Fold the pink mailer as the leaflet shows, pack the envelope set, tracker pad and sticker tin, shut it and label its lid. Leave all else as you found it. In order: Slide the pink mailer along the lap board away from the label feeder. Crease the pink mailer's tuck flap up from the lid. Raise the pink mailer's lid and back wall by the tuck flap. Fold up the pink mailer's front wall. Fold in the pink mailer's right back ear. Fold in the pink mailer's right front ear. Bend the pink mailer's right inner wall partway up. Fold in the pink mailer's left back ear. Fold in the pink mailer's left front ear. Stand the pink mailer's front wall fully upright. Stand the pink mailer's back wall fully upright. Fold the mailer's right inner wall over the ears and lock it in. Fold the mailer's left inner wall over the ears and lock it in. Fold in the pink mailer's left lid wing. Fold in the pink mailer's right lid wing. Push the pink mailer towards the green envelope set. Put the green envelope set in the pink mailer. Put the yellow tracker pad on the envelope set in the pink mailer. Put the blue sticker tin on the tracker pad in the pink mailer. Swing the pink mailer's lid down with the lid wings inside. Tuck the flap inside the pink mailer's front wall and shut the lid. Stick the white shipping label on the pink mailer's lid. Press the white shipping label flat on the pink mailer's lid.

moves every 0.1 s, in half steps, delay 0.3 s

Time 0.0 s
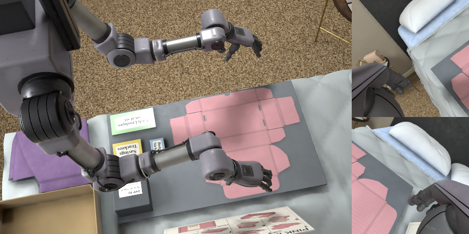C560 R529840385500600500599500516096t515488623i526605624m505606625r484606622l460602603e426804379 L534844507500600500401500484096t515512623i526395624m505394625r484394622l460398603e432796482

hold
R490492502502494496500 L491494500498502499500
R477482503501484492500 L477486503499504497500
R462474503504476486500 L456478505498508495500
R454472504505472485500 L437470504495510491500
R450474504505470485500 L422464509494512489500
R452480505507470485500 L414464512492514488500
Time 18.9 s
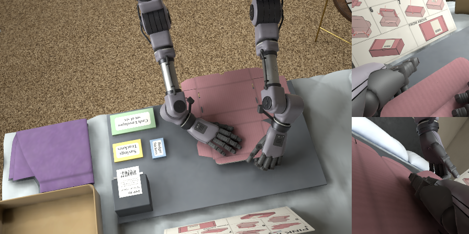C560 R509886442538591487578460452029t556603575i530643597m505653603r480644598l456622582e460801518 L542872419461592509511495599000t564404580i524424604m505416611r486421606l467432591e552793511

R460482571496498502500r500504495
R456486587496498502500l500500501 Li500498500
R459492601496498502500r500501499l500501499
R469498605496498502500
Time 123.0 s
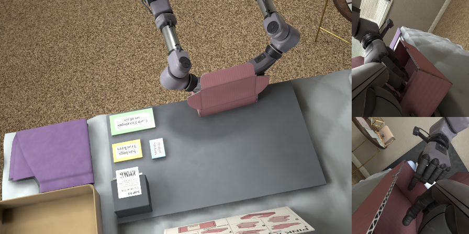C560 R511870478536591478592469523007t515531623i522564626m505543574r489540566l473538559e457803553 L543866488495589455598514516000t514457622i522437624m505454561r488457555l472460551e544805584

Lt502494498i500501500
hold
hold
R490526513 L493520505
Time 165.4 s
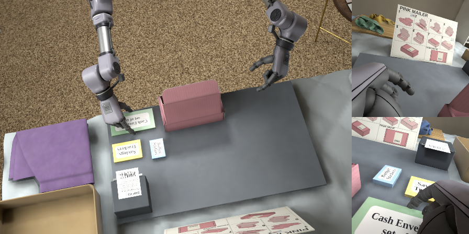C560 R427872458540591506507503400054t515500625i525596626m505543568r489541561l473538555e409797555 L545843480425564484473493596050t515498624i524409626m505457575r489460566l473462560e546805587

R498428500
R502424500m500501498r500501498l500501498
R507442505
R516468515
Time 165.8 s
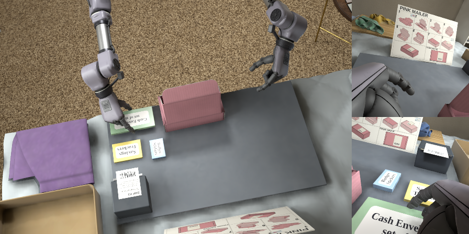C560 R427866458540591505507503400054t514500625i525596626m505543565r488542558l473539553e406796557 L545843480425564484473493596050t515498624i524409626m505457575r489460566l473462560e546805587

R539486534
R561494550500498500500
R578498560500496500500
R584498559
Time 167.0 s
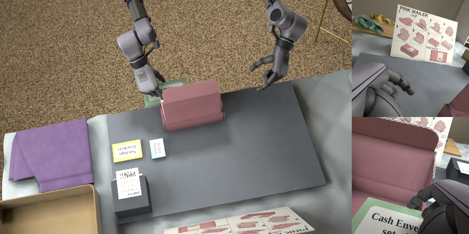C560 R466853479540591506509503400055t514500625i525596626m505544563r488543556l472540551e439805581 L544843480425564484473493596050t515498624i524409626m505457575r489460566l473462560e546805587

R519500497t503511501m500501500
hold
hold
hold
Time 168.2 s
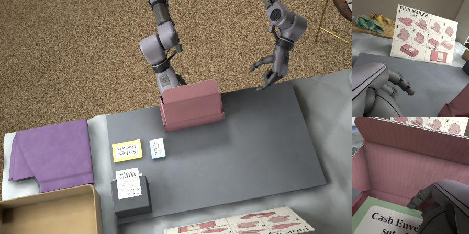C560 R481854472540591506510503400055t515500624i525595626m505545563r488543556l472540551e453805573 L545843479425564484473493596050t515498624i524409626m505457575r489460566l473462560e546805587

R501556496
R500554498
R500542500
R500532500
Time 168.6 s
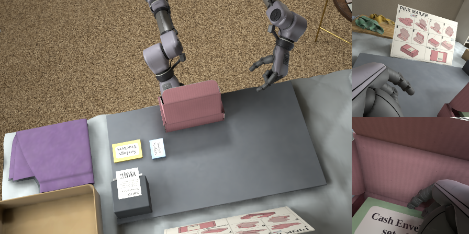C560 R483859466540591507510503401055t514500624i525595626m505545563r488543556l472540551e454805567 L545843480425564484473493596050t515498624i524409626m505457575r489460566l473462560e546805587

R500526500
R500514500
hold
hold
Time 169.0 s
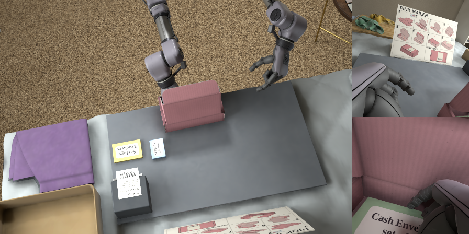C560 R483869466540591507510503401055t514500624i525595626m505545563r488543556l472540551e453805565 L545843480425564484473493596050t515498624i524409626m505457575r489460566l473462560e546805587

Rt502509501i499492501
R500500500t501503500i500497500
Rt500499500i500501500
hold
Rt500499500i500501500
Rt500499500
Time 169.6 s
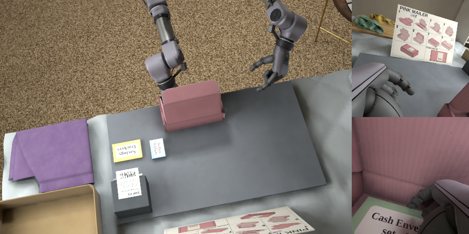C560 R483871466540591506510503400056t515499624i525596626m505545563r488543556l472540551e453805565 L545843480425564484473493596050t515498624i524409626m505457575r489460566l473462560e546805587

Rt500497500i500503500
hold
Ri500503500
hold
R500496500i500502499
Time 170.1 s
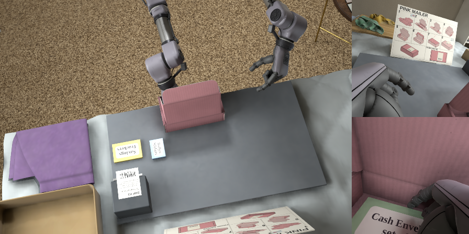C560 R483871466540591506510503400061t514496624i525599626m505545563r488543556l472540551e453805565 L545843480425564484473493596050t515498624i524409626m505457575r489460566l473462560e546805587

R500480500
R500458502
R500438502t500498500i500502499m500499503r500499502l500499502
R499430504t500497500i500502499m500499505r500499504l500499503
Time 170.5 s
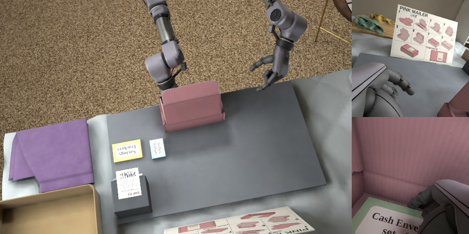C560 R483870466540591506510503400061t515496624i525599626m505545563r488543556l472540551e453805565 L545843480425564484473493596050t515498624i524409626m505457575r489460566l473462560e546805587

R496442512i500502499m500499505r500499505l500499504
R491464521m500499505r500499505l500499504
R480480539m500499505r500499505l500499504
R468486554m500500505r500499504l500499503
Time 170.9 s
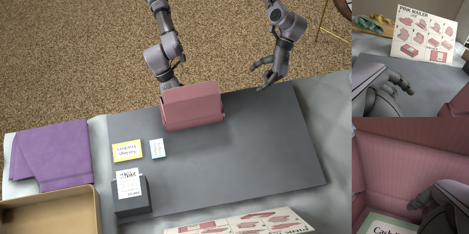C560 R483856467540591506509503400062t514493624i525595627m505544567r488541559l473539554e454805569 L545843479425564484473493596050t515498624i524409626m505457575r489460566l473462560e546805587

R458492548i501505498l500500502
R451496529r500500502
R432496508m500500501l500500501
R411496497
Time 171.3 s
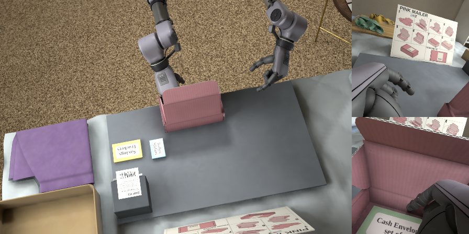C560 R478853475540591506509503400061t514492624i525595627m505543573r489540564l473538558e451805576 L545843480425564484473493596050t515498624i524409626m505457575r489460566l473462560e546805587

R394498490
R389500484
R390500478
R391500474
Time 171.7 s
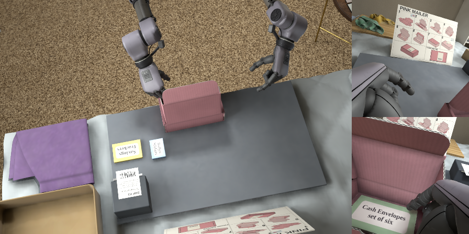C560 R462852477540591506510503400062t514492624i525595627m505544574r489540566l473538559e434804579 L545843480425564484473493596050t515498624i524409626m505457575r489460566l473462560e546805587

R391500474500502500500
R393500472
R400500467
R410500464500502502500
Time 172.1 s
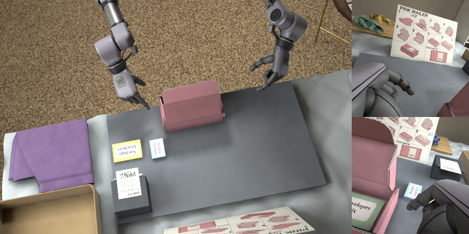C560 R439852472540591507510503401062t514492624i525595627m505544574r489540566l473538559e407797574 L544843480425564484473493596050t515498624i524409626m505457575r489460566l473462560e546805587

R439500465
R469500463500502500500
R498502445500502500500
R513506423
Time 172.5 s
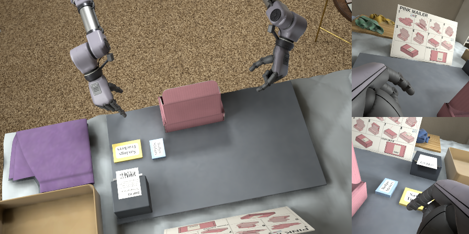C560 R418852464540591506508503400062t514492624i525595627m505544574r489540566l473538559e389786564 L544843479425564484473493596050t515498624i524409626m505457575r489460566l473462560e546805587

R520508404500502502500
R520508394
R520510394
R518514404
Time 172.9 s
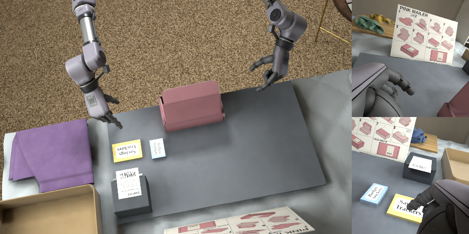C560 R420853450541591506507503400062t514492624i525595627m505544574r489540566l473538559e399791551 L545843480425564484473493596050t515498624i524409626m505457575r489460566l473462560e546805587

R514518433
R510526463
R502536488
R501542496500502500500 L500502502
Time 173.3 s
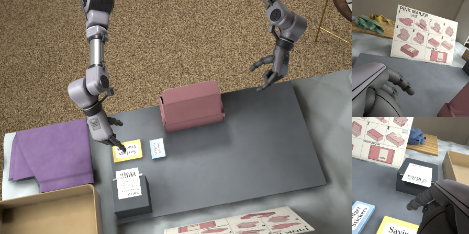C560 R423856431541591506507503400062t514492624i525595627m505544574r489540566l473538559e410791533 L545843479425564484473493596050t515498624i524409626m505457575r489460566l473462560e546805587

R498528500
R500510500
hold
hold
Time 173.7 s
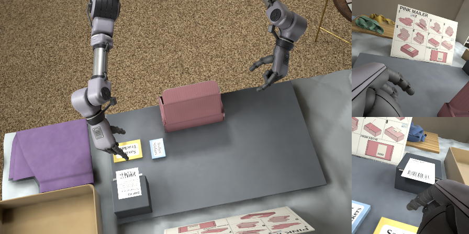C560 R424863428541591506506503400062t514492624i525595627m505544574r489540566l473538559e417789523 L545843479425564484473493596050t515498624i524409626m505457575r489460566l473462560e546805587

R498518500
R498536502
R498540500
R498536500
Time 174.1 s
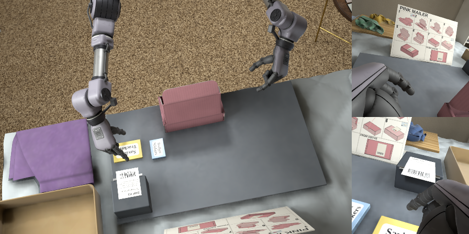C560 R424863428540591505506503400062t514492624i525596627m505544574r489540566l473538559e417789524 L545843480425564484473493596050t515498624i524409626m505457575r489460566l473462560e546805587

R498522500
R500508500
hold
hold
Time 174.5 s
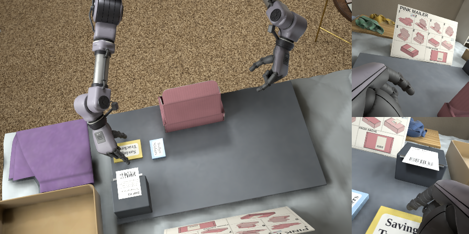C560 R423871428541591505506503400062t514492624i525596627m505544574r489540566l473538559e421785517 L545843480425564484473493596050t515498624i524409626m505457575r489460566l473462560e546805587

Rt501502500i501506498
Rt500506500i500502498
Rt500509500i500499498
Rt500510500i499494499
Rt500510500i499492500
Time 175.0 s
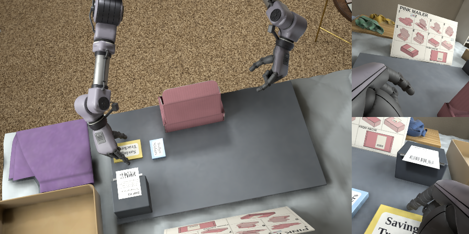C560 R423872428540591505506503400062t515493624i525596627m505544574r489540566l473538559e421784515 L545843480425564484473493596050t515498624i524409626m505457575r489460566l473462560e546805587

Rt500510500i499490500
Rt500505500i499489500
Rt501503500i500498500
Rt501508500i500495500m500500498r500500498l500500498
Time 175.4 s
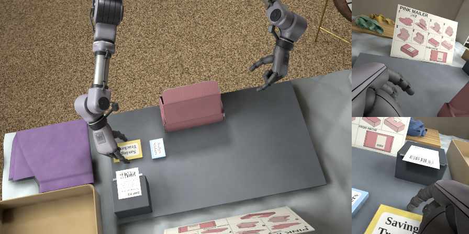C560 R423872428540591505506503400048t515504624i525592626m505544574r489540566l473538559e421784515 L545843480425564484473493596050t515498624i524409626m505457575r489460566l473462560e546805587

Rt501514500i499491500m500500497r500500497
Rt501513500m500500497l500500497
Rt501513500i499488500m500500497r500500497
Rm500500497r500500497l500500498
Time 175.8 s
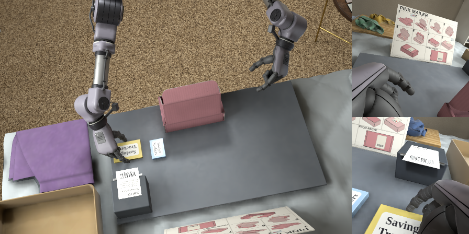C560 R423872428540591505506503400046t515506624i524590626m505544573r489540565l473538558e421784515 L545843480425564484473493596050t515498624i524409626m505457575r489460566l473462560e546805587

Rm500500497l500500498
Rm500500497r500500497l500500498
R500496500
R500472500t502512500m500500497r500501497l500501498
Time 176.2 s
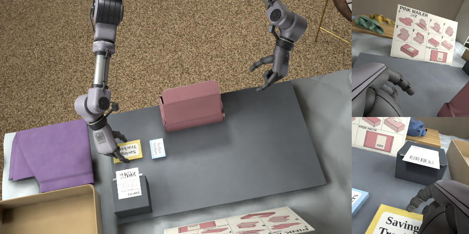C560 R423872428540591505506503400045t514507624i524590626m505544569r489540561l473538555e421784515 L545843480425564484473493596050t515498624i524409626m505457575r489460566l473462560e546805587

R500444500
R500426502m500500497r500501498l500501498
R500422502
R498442512
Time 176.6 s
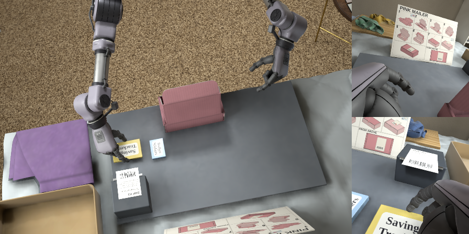C560 R424868428540591505506503400045t514507624i524590626m505544566r488541558l473538553e420786518 L545843479425564484473493596050t515498624i524409626m505457575r489460566l473462560e546805587

R494468527m500501499r500502499l500501499
R487486559
R483494586
R480496606
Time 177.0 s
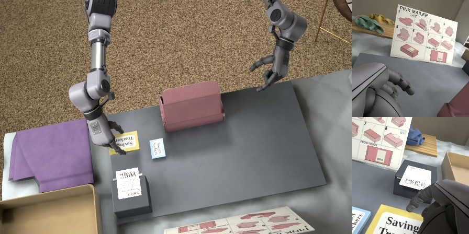C560 R423854431540592505506503400045t514507624i524590626m505544563r488542556l473539551e411791531 L545843479425564484473493596050t515498624i524409626m505457575r489460566l473462560e546805587

R480496610500498498500
R482496605
R486498591
R500500567500498498500
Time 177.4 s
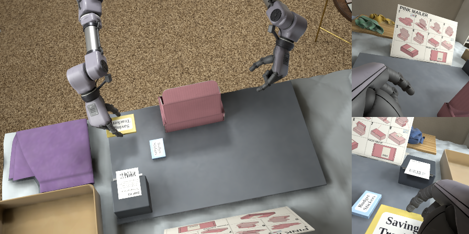C560 R419853448540592505506503400045t514507624i524590626m505545563r488543555l472540551e401792547 L545843480425564484473493596050t515498624i524409626m505457575r489460566l473462560e546805587

R520500543
R552500532500498500500
R582502532500498500500
R602504533
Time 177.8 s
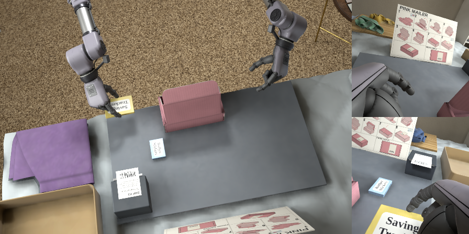C560 R418852466540591506507503400045t514507624i524590626m505545563r488543555l472540551e388786564 L544843480425564484473493596050t515498624i524409626m505457575r489460566l473462560e546805587

R607502530500498500500
R609502526
R610502524t501512499i499489500l500501500
R614502523t500509499i499491499
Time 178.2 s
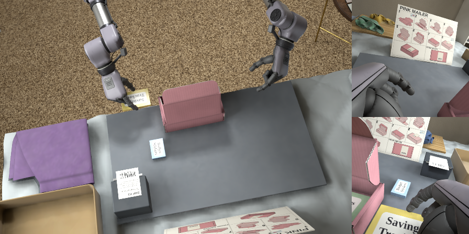C560 R435853472540591506508503400045t514507624i524590626m505545563r488543555l472540551e398792572 L545843480425564484473493596050t515498624i524409626m505457575r489460566l473462560e546805587

R609502518t499494500i500502500m500499508r500497508l500498506
R569502510
Rl500499506
Rm500500505r500499505l500499504
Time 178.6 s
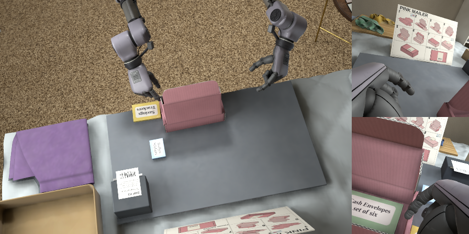C560 R458853478540591506508503400022t516522624i523574625m505545563r488543556l472540551e423802579 L545843480425564484473493596050t515498624i524409626m505457575r489460566l473462560e546805587

Rm500500504
Rr500500502
hold
R486500496t500497500i500504500
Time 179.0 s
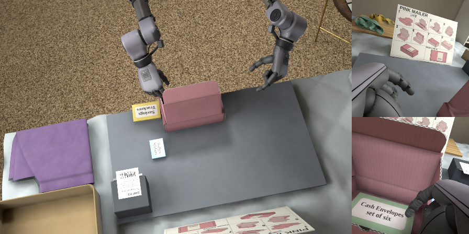C560 R464853478540592506509503400034t515513624i523580626m505543572r489540565l473538559e434804581 L544843480425564484473493596050t515498624i524409626m505457575r489460566l473462560e546805587

R467498491500502500500t500493500i501507500
R442498483t500490500i501510500
R425498477500502500500t500489500i501511500
R420504470500502500500t500489500i501511500
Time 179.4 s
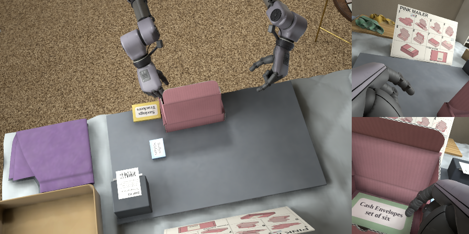C560 R463853478540591506509503400036t515511624i524582626m505544574r489540566l473537559e432804580 L545843480425564484473493596050t515498624i524409626m505457575r489460566l473462560e546805587

R428512469t500490500i501509500
R445524474
R466532481
R481540489
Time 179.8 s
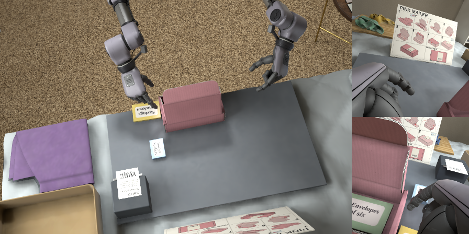C560 R447854473540591506507503400057t515497624i525596626m505544574r489540566l473537559e417801576 L544843480425564484473493596050t515498624i524409626m505457575r489460566l473462560e546805587

R491542495
R498530498
R500514500
hold
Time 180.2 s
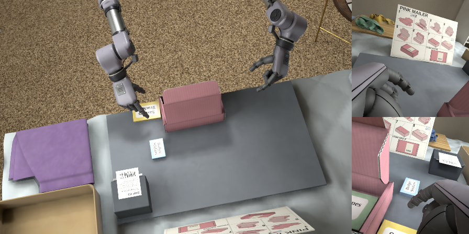C560 R441861469540591506507503400064t515493624i525600626m505544574r489540566l473537559e411799570 L545843480425564484473493596050t515498624i524409626m505457575r489460566l473462560e546805587

hold
R500498500
hold
hold
R500498500
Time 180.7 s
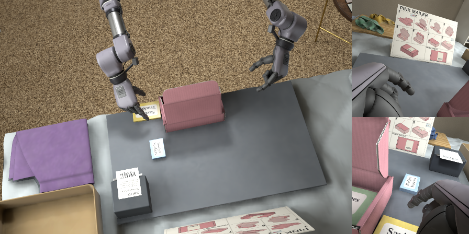C560 R441863469540591505507503400064t515493624i525600626m505544574r489540566l473537559e412800569 L544843480425564484473493596050t515498624i524409626m505457575r489460566l473462560e546805587

hold
hold
hold
R498520500500504500500
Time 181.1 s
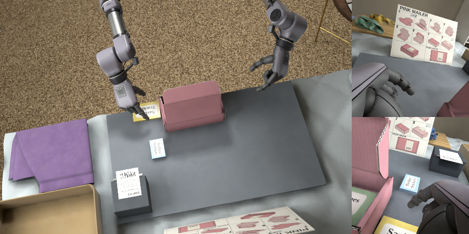C560 R441863469540591505507503400064t515493624i525600626m505544574r489540566l473537559e412800570 L545843480425564484473493596050t515498624i524409626m505457575r489460566l473462560e546805587

R496538499500506500500
R498542500500506500500
R500536498
R500522498
R500508500
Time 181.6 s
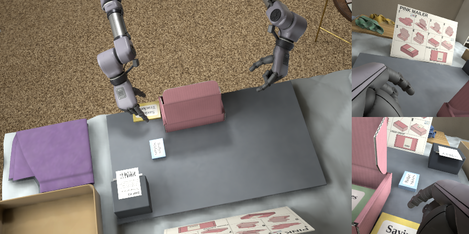C560 R440867469540591505505503400064t515493624i525600626m505544574r489540566l473537559e414800569 L545843480425564484473493596050t515498624i524409626m505457575r489460566l473462560e546805587

hold
hold
Rt500502500i500498500
Rt500505500i499495500
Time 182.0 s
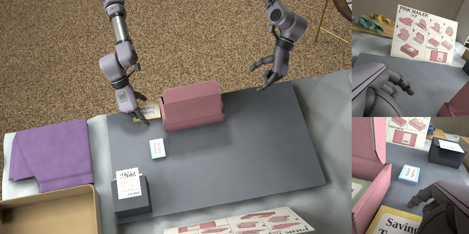C560 R440872469540591504503503400064t515493624i525600626m505544574r489540566l473537559e416801568 L545843480425564484473493596050t515498624i524409626m505457575r489460566l473462560e546805587

Rt500508500i499492500
Rt500510500i499491500
Rt500510500i499490500
Rt500511500i499490500
Rt500502500i500498500
Rt501506500i500493500m500500498r500500498l500501499
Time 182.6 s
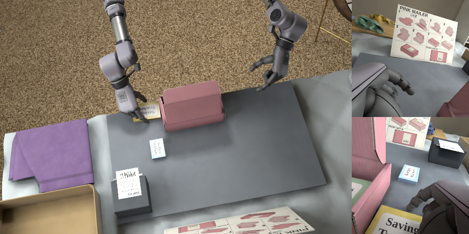C560 R440872469540591504503503400051t515501625i525591626m505544574r489540566l473537559e416801568 L545843480425564484473493596050t515498624i524409626m505457575r489460566l473462560e546805587

Rt501511500i499488500m500500497r500500497l500500497
Rt501512500m500500497r500500497
Rt502514500i499486500m500500497r500500497l500500498
Rm500500497r500500497l500500498
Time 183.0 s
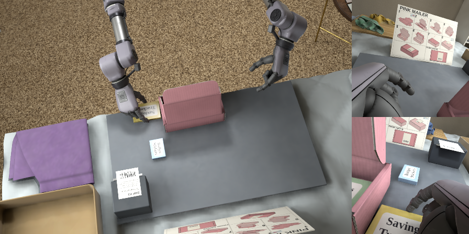C560 R440872469540591504503503400047t514504624i524588626m505544573r489540565l473538559e416801568 L545843480425564484473493596050t515498624i524409626m505457575r489460566l473462560e546805587

Rm500500497r500500497l500500498
Rm500500497r500500497l500500498
hold
Rm500500497r500501497l500501498
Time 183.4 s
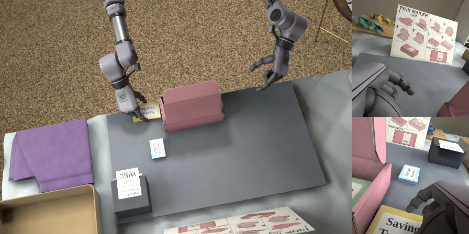C560 R440872469540591504503503400046t514504624i524588626m505544569r489540561l473538556e416801568 L545843480425564484473493596050t515498624i524409626m505457575r489460566l473462560e546805587

hold
Rm500500497l500501498
R500502500m500501498r500501499
hold
Rm500501499r500502499l500501499
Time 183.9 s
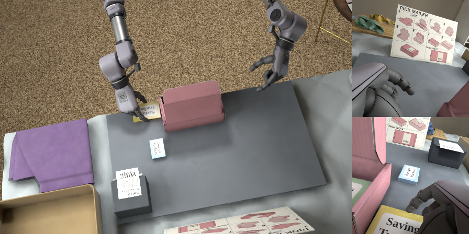C560 R440872469540591504503503400046t514504624i524588626m505544565r488541557l473538553e416801568 L545843480425564484473493596050t515498624i524409626m505457575r489460566l473462560e546805587

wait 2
R496478499
R490454499
R488434498
R492426499
R496438499
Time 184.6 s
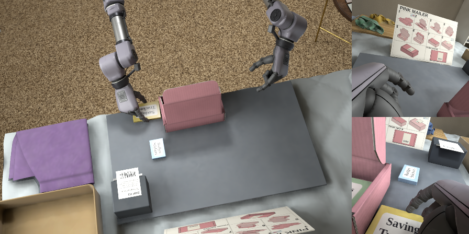C560 R440871469540591504503503400047t514504624i524588626m505545563r488543556l472540551e415801568 L545843480425564484473493596050t515498624i524409626m505457575r489460566l473462560e546805587

R498458500
R500478500
hold
hold
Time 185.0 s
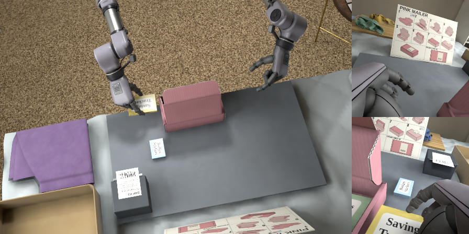C560 R438857468540592504503503400047t514504624i524588626m505545563r488543556l472540551e408798571 L544843480425564484473493596050t515498624i524409626m505457575r489460566l473462560e546805587

hold
R521492511500494498500
R547488525500490498500
R575492537500492500500
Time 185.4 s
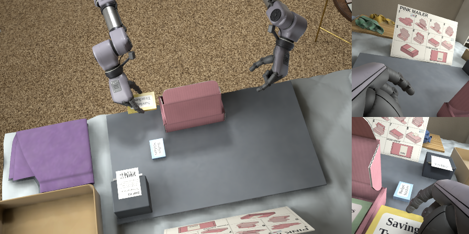C560 R438854468540592504503503400047t514504624i524588626m505545563r488543556l472540551e407797571 L545843480425564484473493596050t515498624i524409626m505457575r489460566l473462560e546805587

R593500540
R606504532
R609504518
R602502505
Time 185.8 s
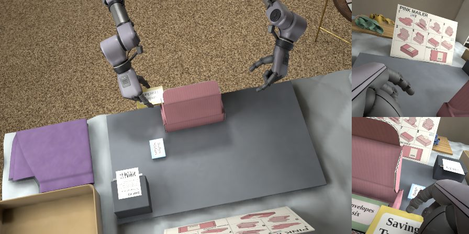C560 R449852474540591506508503400047t514504624i524588626m505545563r488543556l472540551e412800575 L544843480425564484473493596050t515498624i524409626m505457575r489460566l473462560e546805587

R593500500
R569500498
R545500497
R520502499
